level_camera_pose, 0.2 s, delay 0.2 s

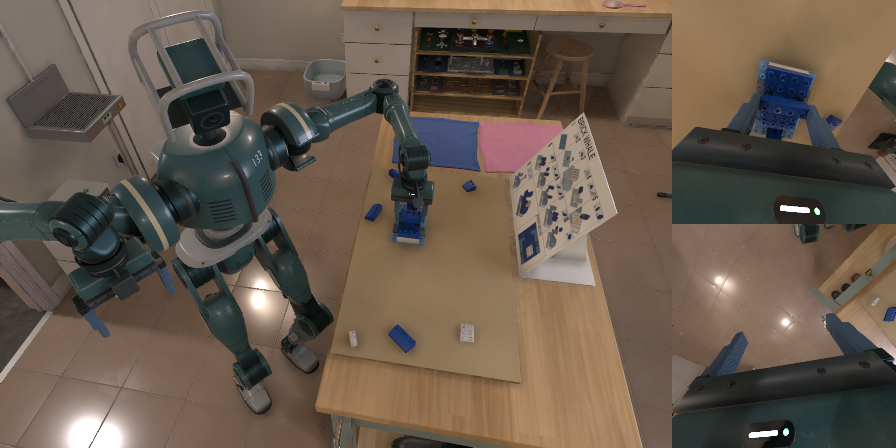R -370 630 439, 0 100 0, 74 0 68, 110. L 165 922 928, 0 100 1, -98 0 21, 63. Base. Camera 1008, -4 71 70, 100 5 0
R407658360500600500574500568110 L541730482500600501402500521063 B500500500

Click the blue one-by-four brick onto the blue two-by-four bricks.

L541733482500600500402499521053
